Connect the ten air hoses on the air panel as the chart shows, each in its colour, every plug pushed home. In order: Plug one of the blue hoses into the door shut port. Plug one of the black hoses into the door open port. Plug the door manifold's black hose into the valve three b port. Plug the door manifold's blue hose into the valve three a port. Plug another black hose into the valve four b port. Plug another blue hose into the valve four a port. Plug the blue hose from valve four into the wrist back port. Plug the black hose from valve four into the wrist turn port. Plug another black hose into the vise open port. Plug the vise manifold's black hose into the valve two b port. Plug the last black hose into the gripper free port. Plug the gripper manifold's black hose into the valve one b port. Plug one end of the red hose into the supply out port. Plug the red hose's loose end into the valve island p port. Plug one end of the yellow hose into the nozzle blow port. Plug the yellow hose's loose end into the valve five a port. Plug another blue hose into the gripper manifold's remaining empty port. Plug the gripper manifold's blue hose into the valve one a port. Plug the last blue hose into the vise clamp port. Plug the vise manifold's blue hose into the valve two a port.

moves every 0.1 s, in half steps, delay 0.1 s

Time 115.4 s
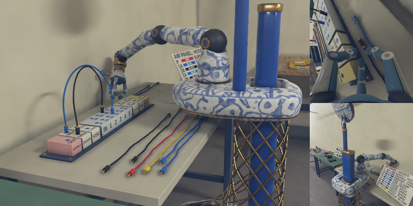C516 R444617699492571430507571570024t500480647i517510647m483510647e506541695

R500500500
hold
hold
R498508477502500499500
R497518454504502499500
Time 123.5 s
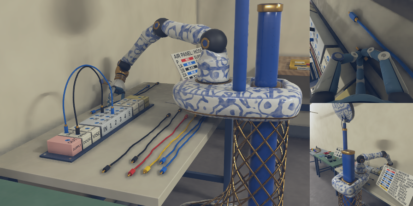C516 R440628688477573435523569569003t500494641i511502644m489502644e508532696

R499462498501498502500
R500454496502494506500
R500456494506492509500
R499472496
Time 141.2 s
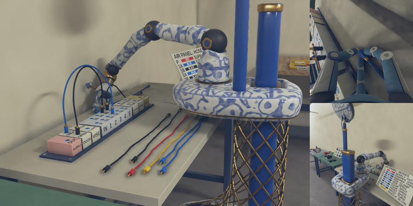C516 R425628669477569431521572566020t500480647i516506646m483506646e497535685

Ri503506502m499506502
Ri503508503
Rt500504499i500505502m502505501
Rt500506500i497502502m504503502
Rm505503501
Rt500505500i501504501m500505501
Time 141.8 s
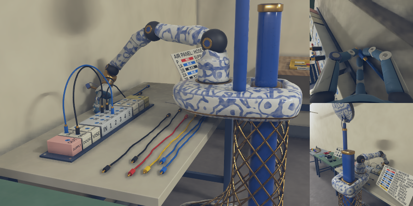C516 R425629670477569431521572566014t500484647i514504645m484504646e497535685

Rt500504498i495501498m507502498
Rt500512493i484495491m517496491
Rt500519487i475490483m526490483
Rt500520487i474489482m527490482
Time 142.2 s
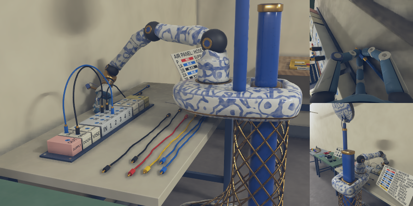C516 R425629669477569431521572566010t500488646i512503644m486503645e497536685

Ri476492484
Rt500516491m524493485
hold
Rm525493484
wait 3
R500504500
R500502500
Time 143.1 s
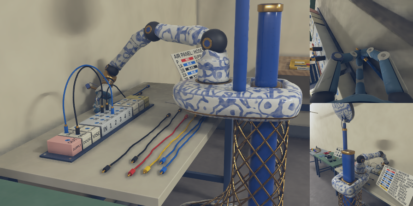C516 R425629669477569431521573565005t500491643i510501643m488500643e497536685

R501500502i475493484
R501494502
R500480500t500512492i475492482m526492482
R500462500501498502500
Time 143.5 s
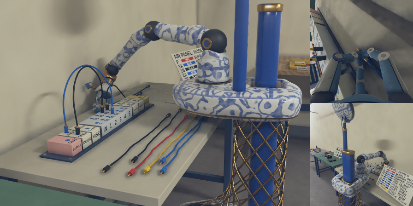C516 R425628669477569431521572566003t500494642i510502644m488502644e497535685

R502452499503494507500t500509494i474491481
R503454497504492511500t500509495m527491481
R503472497503494507500
R501490497i473491481m527492481
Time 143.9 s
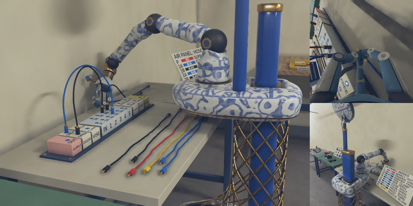C516 R425618669476569432515572568003t500494642i510502644m488502644e499526685

Rt500508495i473491480
R500500500t500512492i476490482m525490482
hold
hold
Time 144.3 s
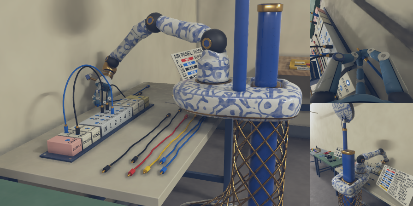C516 R425618669476569432514572568002t500495642i510502644m488502644e499525685

hold
hold
R501482497504492511500e511484506
R504464494509482522500e521466509
R506458493512478525500
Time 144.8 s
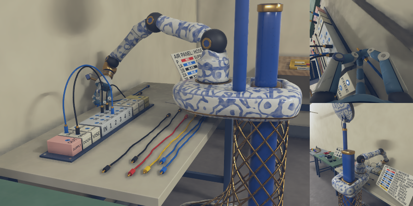C516 R425617668476569432510571569002t500495642i510502644m488502644e500524686

R505460491513478527500
R505462490511478528500
R506460489511476528500
R506460489513476527500
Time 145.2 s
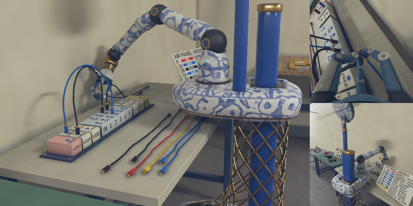C516 R426608667472570435484564575002t500495642i510503644m488502644e505515687

R508462486513478527500
R508462486513478527500
R508462486515476526500
R508462486514476525500
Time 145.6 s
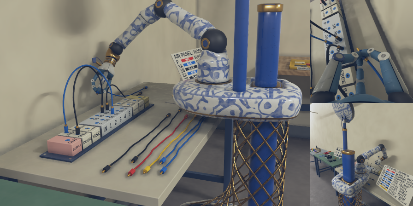C516 R428600664468571437459550576002t500495641i510503644m488502644e510507687

R509462486514476525500
R508464488515478526500
R509462486515476526500
R508462486514476525500
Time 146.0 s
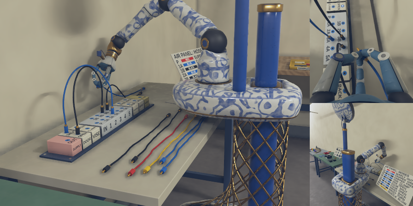C516 R429592661465572439438531572002t500495641i510503644m488502644e516500687

R508464486514478525500
R508464486515478526500
R509464486516476524500
R511468485516476524500
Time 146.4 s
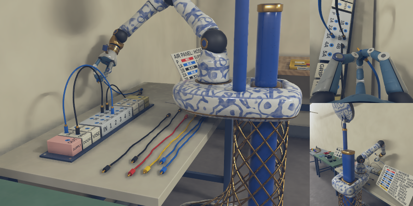C516 R431584658462571441422509562002t500495641i510503644m488502644e522494686

R516476485516478524500
R522486485516478524500
R527496481516476524500
R531502479518476523500
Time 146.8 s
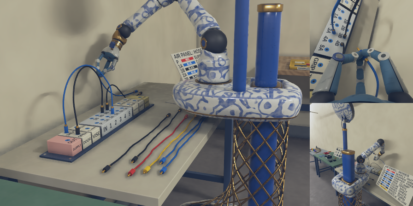C516 R434579655458572444413487548002t500495641i510503644m488502644e528489686

R535506480518476523500
R535506480518476525500
R535508480518476525500
R535508480518478523500
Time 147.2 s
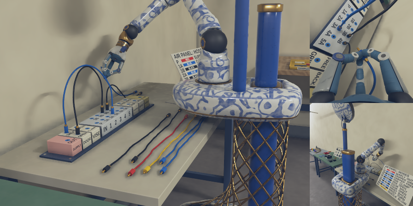C516 R441580650455571446411465528002t500495641i510503644m488501644e535488688

R535506480520478522500
R534506482520478522500
R534510482520476522500
R529514482519476521500
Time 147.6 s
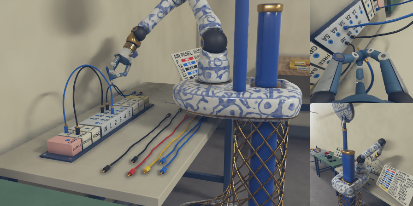C516 R449582646451571449416447507002t500496641i510503644m488501644e543488691

R526518483519478521500
R523524487520478522500
R520530490521478522500
R517534489521478522500
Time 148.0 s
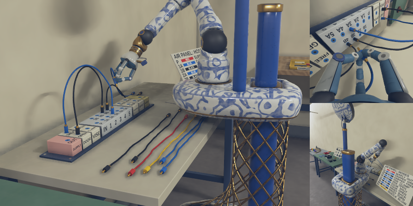C516 R455586643448570451426434484002t500496641i510503644m488501644e547491695

R515536490521478520500
R511540489519482516500
R504546488516484513500
R497552486510490509500
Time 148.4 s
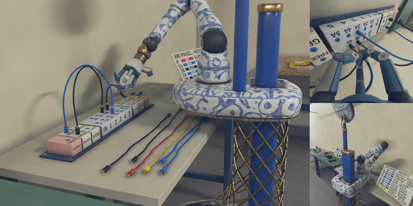C516 R458594641446570453441429463002t500496641i510503644m488501644e545497699

R490554487506496504500
R489546487
R490534491503500501500
R494518496
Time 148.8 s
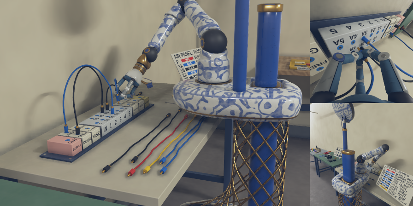C516 R456604638445569453446428456002t500496641i510503644m488501644e537505702

hold
hold
hold
R500500500
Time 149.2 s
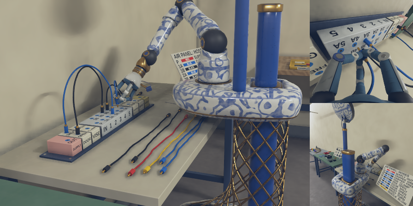C516 R455608637444569454447428456002t500496641i510503644m488501644e535507702

hold
hold
hold
hold
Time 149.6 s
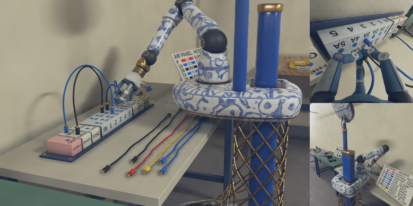C516 R455608637444569454447428456002t500496641i510503644m488501644e535507702

hold
R500500500
R499504498503500503500
R497510499508500503500
R497512499508500503500
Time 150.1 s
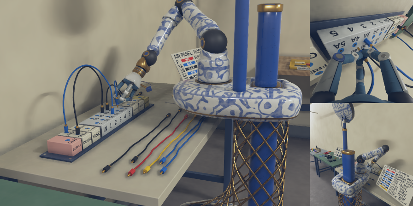C516 R455608637444569455447428455002t500496641i510503644m488501644e534507702

R497512499508500503500
R499510498
R502508499
R500506500
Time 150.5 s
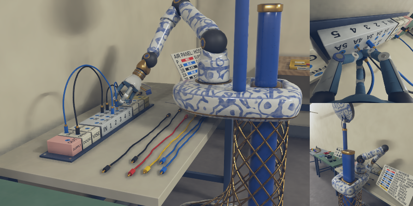C516 R454611637442570458449429451002t500496641i510503644m488501644e531507701

R500506500
R500506500
R502506499
R501504497
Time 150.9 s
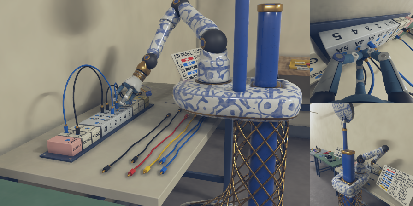C516 R454612637442570458449429451002t500496641i510503644m487501644e530509701

R503504497
hold
hold
R501502497
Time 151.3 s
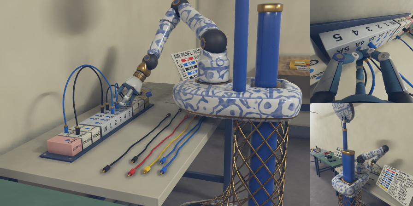C516 R455613637442570458449429451002t500496641i510504644m488501644e530509701

hold
Rt500512492i474487479m529490479
R501504497503500497500t500514490i472486476m531488476
R501508497504500494500i471485475m531488475
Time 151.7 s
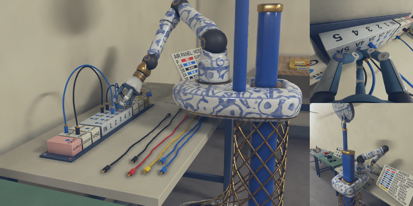C516 R455613637442570458449429451002t500496641i510504644m488501644e530509701

R501510497504500494500t500514490
R502510499504500494500
R502510499504500494500
R502512499505500491500
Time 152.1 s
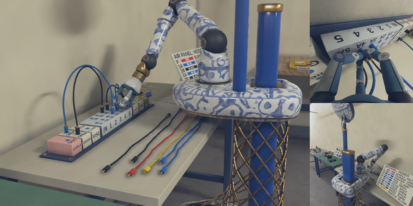C516 R455614637444573461447432449001t500498640i510504644m487502645e526506698

R503514501505500491500
R502514499504500494500
R502514499502500495500
R503514501
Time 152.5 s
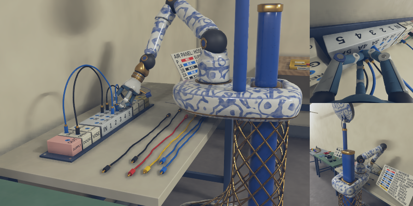C516 R455616636447576463445436447000t500499639i509505644m487502645e523504695

R503514501t500511492m532487474
hold
hold
R502504499t500507495i474484478m529487477
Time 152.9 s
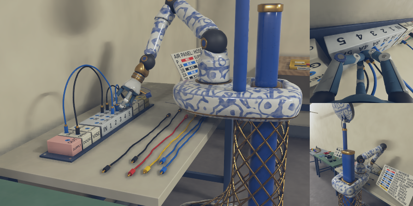C516 R455616637447577463444436447001t500501638i509507644m487503645e523504694

R502496499t500497501i486490490m517494489
R503488501t500484507i502500500m501503499
R505480502t500481508i508504502m495507501
R512476508i508507502m494508502
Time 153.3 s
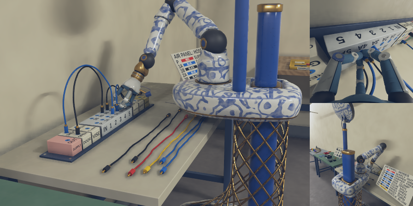C516 R455615637448577463444437447006t500492642i511504644m487503645e523502693

R516474513i507505502m495508502
R520474518503500497500i503502501m498504501
R526472522505500491500m500501500
R526470522510500487500i499500500m501499500
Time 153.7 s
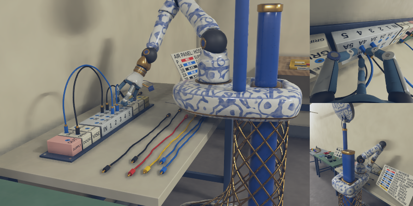C516 R459609640450579465442439446024t500481646i518510646m482511647e529496692

R525466520515498483500
R519458516516498481500
R516446513514500482500
R511430511510500487500
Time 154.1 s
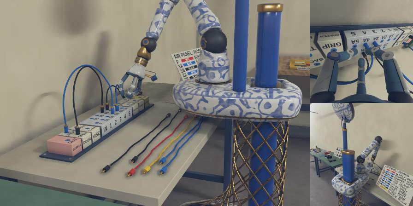C516 R464601644460588473436452440023t500481646i517510646m483510646e532481679

R505422507504500494500
R501424504501500497500
R498434501
R497462499
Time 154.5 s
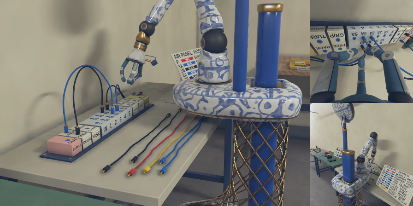C516 R466586646464590477434457439023t500481646i517510646m483510646e543469665

R500488500
hold
hold
hold
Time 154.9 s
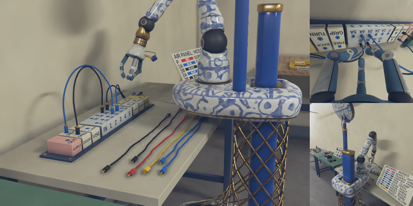C516 R466582645464590476434457439023t500481646i517510646m483510646e546467662

B496496500
B490488500
B484480500
B479475500
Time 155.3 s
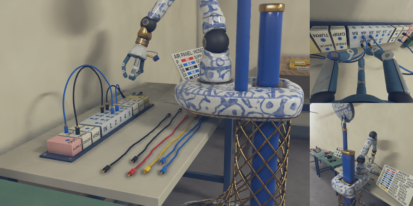C516 R470582648464590476434457439023t500481646i517510646m483510646e548468664

B475471500
B474469500
B474470500
B476472500
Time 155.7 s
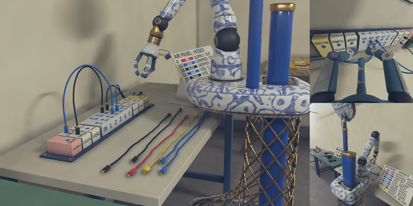C516 R483582657464590476434457439023t500481646i517510646m483510646e562468673

B482478500
B488485500
B494494500
R497500497
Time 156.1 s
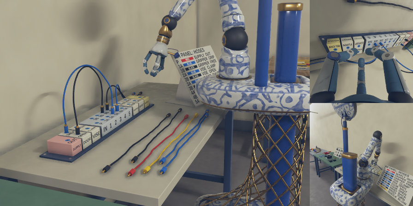C516 R492582664464590476434457439023t500481646i517510646m483510646e572468680

hold
hold
hold
hold
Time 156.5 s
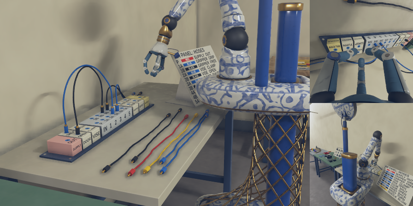C516 R492582663464590476434457439023t500481646i517510646m483510646e573468680

R490506523511496496500
R479512549522492489500
R469516564527490487500
R468518573531490486500
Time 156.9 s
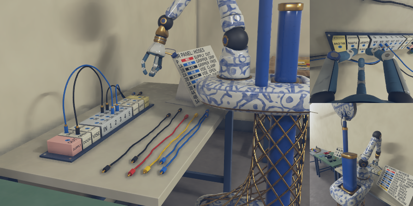C516 R489583670469594484435467432023t500481646i517510646m483510646e568468679

R467520575535490484500
R465524574536488482500
R463526575536488482500
R463528575536488482500
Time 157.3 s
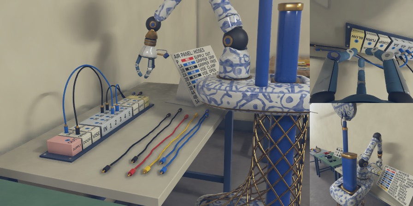C516 R482588687482598504439492422023t500481646i517510646m483510646e556472677

R462530573533488481500
R462532573533488481500
R463532575535488480500
R462532573534488478500
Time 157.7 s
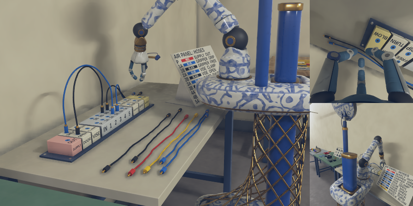C516 R475595704495596526447519418023t500481646i517510646m483510646e541480678

R461532571532488477500
R462532573532488477500
R463534575532488477500
R462534573532490477500
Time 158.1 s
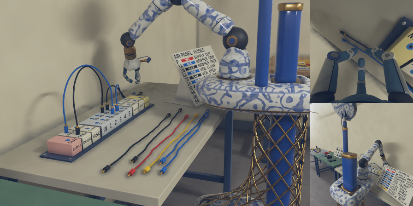C516 R468601718507590544458542420023t500481646i517510646m483510646e526494678

R463536570529490476500
R466538567525490477500
R474542555521492483500
R485546543517494489500
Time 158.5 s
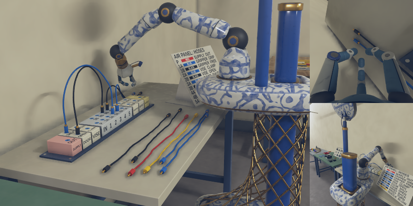C516 R460609735520576562474565429023t500481646i517510646m483510646e514514678

R491546527510496494500
R498540516
R501524508502498499500
hold
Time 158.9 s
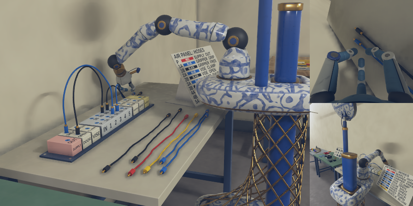C516 R459618741522571567479570432023t500481646i517510646m483510646e510528678

R500502500
hold
hold
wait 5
R504506522502496499500
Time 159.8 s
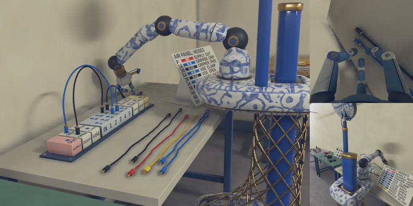C516 R459618741521571567479571432023t500481646i517510646m483510646e510529678

R510512543502492499500e510504524
R512516553503490501500
R512514551503492501500
R509516546502492499500
